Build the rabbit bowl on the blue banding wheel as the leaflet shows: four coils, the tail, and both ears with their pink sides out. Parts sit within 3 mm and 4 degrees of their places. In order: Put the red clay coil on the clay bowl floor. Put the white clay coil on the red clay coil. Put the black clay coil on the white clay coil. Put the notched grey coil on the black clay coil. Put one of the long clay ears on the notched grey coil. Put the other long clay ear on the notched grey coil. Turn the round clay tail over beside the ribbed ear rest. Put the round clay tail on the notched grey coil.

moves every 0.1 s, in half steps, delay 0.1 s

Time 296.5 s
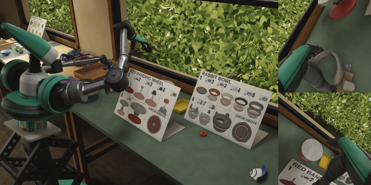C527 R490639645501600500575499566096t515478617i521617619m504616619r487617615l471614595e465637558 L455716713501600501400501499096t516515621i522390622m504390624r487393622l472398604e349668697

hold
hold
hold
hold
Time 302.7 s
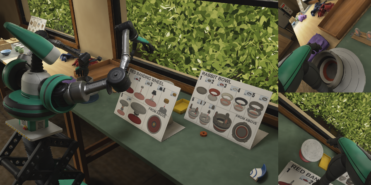C527 R492640646500600500575500566096t515478617i521617619m504616619r487617615l471614595e465637558 L397693687496600502538503408096t515527614i521380615m504380616r487379613l472384593e335621697

L500452498500516500500e474462485
L498466498498530500500e468480497
L498478500498536500500
L500476502498538498500
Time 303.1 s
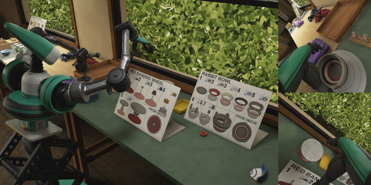C527 R492640645500600500575500566096t515478617i521617619m504616619r487617615l471614595e465638558 L397685687497600502525503403096t515527614i521380615m504380616r487379613l472384593e331615694

L500478500498538498500
L498476500500538498500
L498478500500538498500
L498478500498538498500
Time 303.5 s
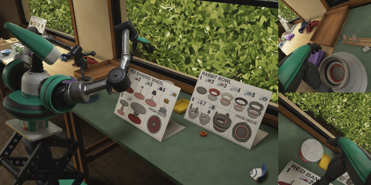C527 R491640646500600500575500566096t515478617i521617619m504616619r487617615l471614595e465638558 L397681687498600502499502400096t515527614i521380615m504380616r487379613l472384593e322615696

L498478500498536500500
L498476500498536500500
L498476500498538500500
L498478502498538500500
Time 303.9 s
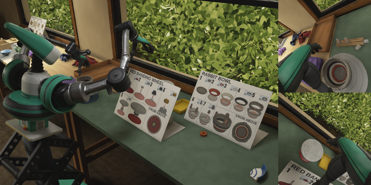C527 R491640646500600500575500566096t515478617i521617619m504616619r487617615l471614595e465638558 L397676687499600501474501404096t515527614i521380615m504380616r487379613l472384593e314616698

L493482505498538500500
L491486507498534498500
L491494505498522498500
hold
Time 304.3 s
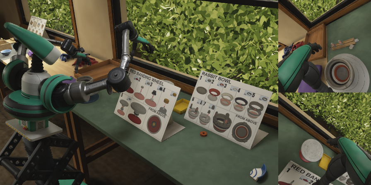C527 R491640646500600500575500566096t515478617i521617619m504616619r487617615l471614595e465638558 L396673688500600501451501413096t515527614i521380615m504380616r487379613l472384593e304620700

L500500500500502500500
hold
L500498500
Lt500499501i500501501m500500501
Lt500497503i501504503m500502502r500508503l499500500
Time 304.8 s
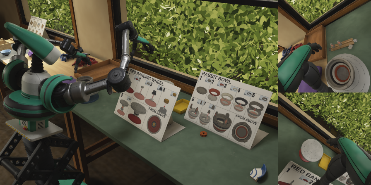C527 R492640646500600500575500566096t515478617i521617619m504616619r487617615l471614595e465638558 L396673689500600500449501414096t515527614i521380615m504380616r487379613l472384593e303621700

Lt501493505i502509506m501507505r500541503l501520511
Lt501489507i502509507m501511507r502573479l504556508
Lt503489506i502510506m502511507r503566453l507572480
Lt501493503m501508504r503534457l506551455
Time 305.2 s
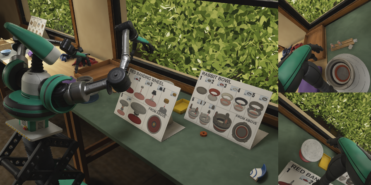C527 R491640646500600500575500566096t515478617i521617619m504616619r487617615l471614595e465638558 L396673689500600500449501414096t516520620i523388621m505386621r487426614l473410606e303621700

Lt499496502r501507474l503520462
Ll500502482
Lr500500495l500499495
L514508515500504500500t499493501i500509501m500506500
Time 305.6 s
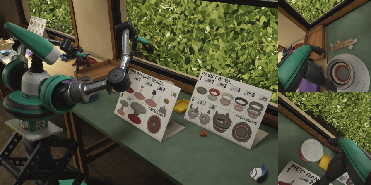C527 R491640646500600500575500566096t515478617i521617619m504616619r487617615l471614595e465637558 L396672689500600500449501414096t516512623i524394624m506394625r490460568l478462562e303621700

L537522543500508500500t500489501i500514501m500511500
L555534566500514502500t500488501i500514500m500512500l501500499e526518513
L562538576500516500500t500488500i500512500m500512500e531520511
L562536578500516498500t500488500i500512500m500512500e531522511
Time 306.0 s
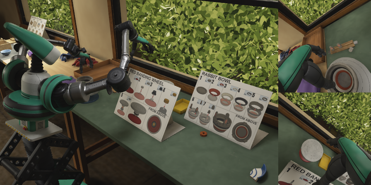C527 R491640646500600500575500566096t515478617i521617619m504616619r487617615l471614595e465637558 L402676695500600500445500417080t515501624i524408625m506404625r490460566l478461560e306623702

L557538579500516498500t500488500i500513500m500512500e532526512
L555538581502516498500t500488500i500512500m500512500
L553542580502516498500t500489500i500512500m500512500
L550548578500516498500t500490500i500507500m500512500
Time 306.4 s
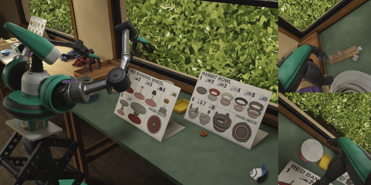C527 R491640646500600500575500566096t515478617i521617619m504616619r487617615l471614595e465637558 L414684711499600500436499424050t515487625i524424625m506419625r490460566l479461560e312628704

L544556575500516498500t500491500i500505500m500510500
L536570563502516498500t500497500i500503500m500505500e531534507
L528584549502516498500t500496500m500503500e525536506
L517572529502512498500t500497499i500502499
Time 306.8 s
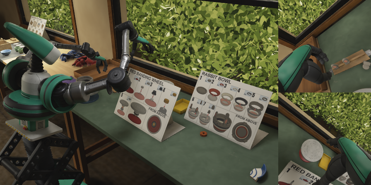C527 R492640646500600500575500566096t515478617i521617619m504616619r487617615l471614595e465637558 L423695726499600500428499431029t515476625i524432625m506432625r490460566l479461560e319635706

L505540515t501490498i499505499m500505499r500500498l500500498
Lt500498500i500501500m500501500r501500500l501500500
Lt500495499i500502500m500502499r500500499l500500499
L500498498t499504501i500497501m500498501r500500501l500500501
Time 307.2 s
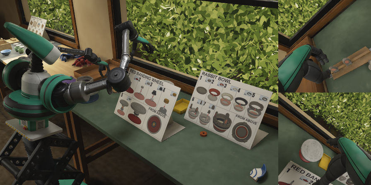C527 R492640646500600500575500566096t515478617i521617619m504616619r487617615l471614595e465637558 L425705730500600500424500435019t516470623i523436625m506436625r490460565l479461559e322639707

hold
Lr500500501
L500512500m500499500
L500532498
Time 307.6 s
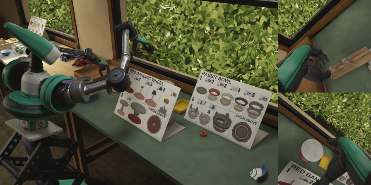C527 R492640646500600500575500566096t515478617i521617619m504616619r487617615l471614595e465637558 L425705729500600501424500435024t515473624i523433626m506434626r490460566l479461559e322639707

L503546496
L502546498
L500532500
L498516500
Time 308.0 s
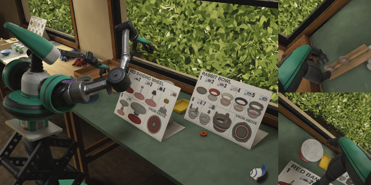C527 R492640646500600500575500566096t515478617i521617619m504616619r487617615l471614595e465637558 L426712729500600500424500435025t515473624i523433626m506433626r490460566l479461560e323642707

hold
hold
Lt500494500i500506500m500505500
hold
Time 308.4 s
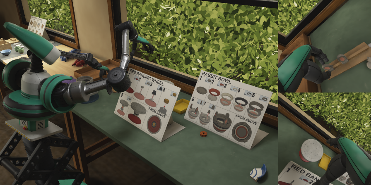C527 R491640646500600500575500566096t515478617i521617619m504616619r487617615l471614595e465637558 L425714729500600500424500435025t515473624i523433626m506433626r490460566l479461560e323643707

Li500506500m500506500
Lt500495500i500506500m500506500
Lt500496500i500506500m500506500
Lt500496500i500507500m500506500
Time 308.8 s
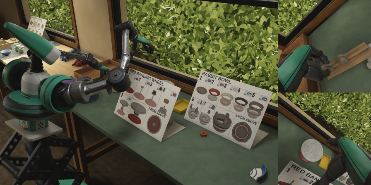C527 R491640646500600500575500566096t515478617i521617619m504616619r487617615l471614595e465637558 L425714729500600500424500435010t515466625i524441626m506441626r490460566l479461560e323643707

Lt500495500i500507500m500506500
Lt500498499i500502499m500501499
Lt501492497i499504498m500503498r500500499l500500499
Lt502485495i498505497m500505497r500500497l501500497
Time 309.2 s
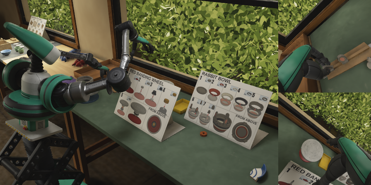C527 R491640646500600500575500566096t515478617i521617619m504616619r487617615l471614595e465637558 L425714729500600500424500435005t515465625i524446626m506444626r490460566l478461560e323643707

Lt502483494i498507497m499507496
Li498508496r500500497l501499497
L500492500i498509496m499508496r500500497l501499497
L500480500
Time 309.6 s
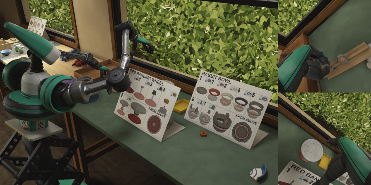C527 R492640646500600500575500566096t515478617i521617619m504616619r487617615l471614595e465637558 L425714729500600500424500435003t515463624i523445625m506445625r490460562l479460556e323643707

L500464500r500500497l500500498e494480497
L500452498e492478497
L500456498i499509497r500499497l500500498e494482497
L500474500e500490498
